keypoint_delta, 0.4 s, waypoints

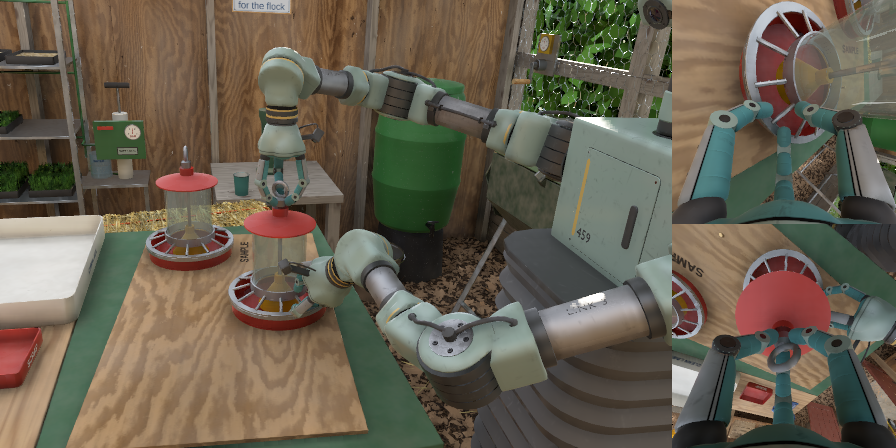R -91 366 1029, 0 100 0, 21 0 -98, 15, tips 0 -16 145, 14 7 145, -15 7 146. L -39 548 956, -43 69 58, -41 -72 56, 30, tips 0 23 147, 19 -12 146, -20 -12 147. Base. Camera 616, 2 37 93, 100 -5 0

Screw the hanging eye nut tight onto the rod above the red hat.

R499500499524499478476499524t500510495i485497493m514492492 L499512500494491507511515486t500500500i503486503m496483503 B500500500
